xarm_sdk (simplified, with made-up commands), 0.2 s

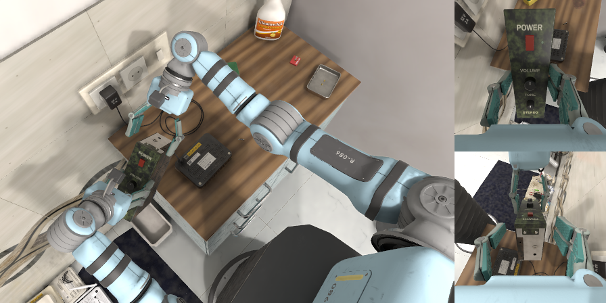R 549 -110 288, -2 70 -71, 98 15 12, 90. L 543 -15 215, 20 -62 -76, -98 -16 -12, 65. Camera 247 53 952, 20 -34 -92, -80 -59 4
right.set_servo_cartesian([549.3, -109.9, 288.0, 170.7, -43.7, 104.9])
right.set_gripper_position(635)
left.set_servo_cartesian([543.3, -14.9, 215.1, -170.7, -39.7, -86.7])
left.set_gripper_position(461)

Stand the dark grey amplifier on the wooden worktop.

right.set_servo_cartesian([548.8, -109.4, 288.9, 170.7, -43.6, 104.9])
left.set_servo_cartesian([542.4, -14.3, 217.9, -170.3, -40.3, -86.9])
left.set_gripper_position(394)
